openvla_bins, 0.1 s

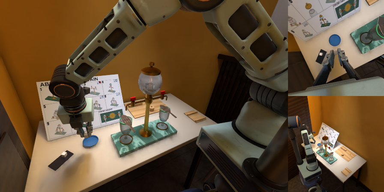R -241 149 538, -16 66 73, 96 -6 26, 15. Base. Camera 535, 6 -89 -46

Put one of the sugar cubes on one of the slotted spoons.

137 121 129 126 154 141 18 128 128 128
